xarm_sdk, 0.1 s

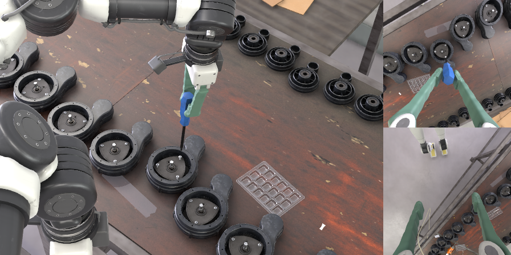R 425 86 405, 0 0 -100, 0 100 0, 124. L 640 564 230, -9 8 -99, -13 99 9, 23. Camera 503 -343 1241, 10 64 -77, 99 -12 3
right.set_servo_cartesian([424.8, 86.1, 404.7, 179.9, 0.1, 179.9])
right.set_gripper_position(850)
left.set_servo_cartesian([640.4, 564.0, 229.5, 175.0, -4.3, -172.2])
left.set_gripper_position(160)

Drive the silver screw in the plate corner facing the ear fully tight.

right.set_servo_cartesian([424.5, 85.9, 405.0, 179.9, 0.1, 179.9])
left.set_servo_cartesian([637.1, 564.9, 223.0, 173.4, -2.0, -149.4])
left.set_gripper_position(0)
